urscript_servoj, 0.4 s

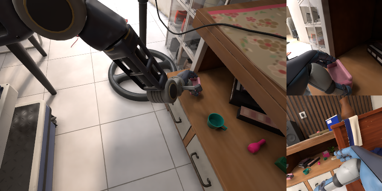R joints 92 48 30 137 94 60 -109, 526 -324 450, 56 77 -29, 82 -55 13, 81, tips 13 -10 103, 18 89 104, 3 90 105, -11 90 102. L joints -3 73 9 75 56 -45 16, 927 125 272, 70 -13 -70, -33 -93 -16, 69, tips 12 0 104, 18 -81 106, 3 -82 105, -10 -82 102. Torso joints 20. Camera 621 -202 748, 16 57 -81, 96 -27 0
servoj([1.5985, 0.8376, 0.5189, 2.3950, 1.6321, 1.0410, -1.9036]) # right
rq_move(0) # right
set_thumb([0.013, -0.010, 0.103]) # right
set_index([0.018, 0.089, 0.104]) # right
set_middle([0.003, 0.090, 0.105]) # right
set_ring([-0.011, 0.090, 0.102]) # right
servoj([-0.0536, 1.2822, 0.1489, 1.3006, 0.9756, -0.7894, 0.2814]) # left
rq_move(36) # left
set_thumb([0.012, 0.000, 0.104]) # left
set_index([0.018, -0.081, 0.106]) # left
set_middle([0.003, -0.082, 0.105]) # left
set_ring([-0.010, -0.082, 0.102]) # left
set_torso([0.020])

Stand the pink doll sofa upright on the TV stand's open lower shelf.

servoj([-0.0613, 1.3803, 0.1454, 1.1422, 1.0157, -0.7540, 0.2146]) # left
rq_move(83) # left
set_thumb([0.012, -0.006, 0.104]) # left
set_index([0.018, -0.079, 0.106]) # left
set_middle([0.003, -0.078, 0.105]) # left
set_ring([-0.010, -0.079, 0.102]) # left
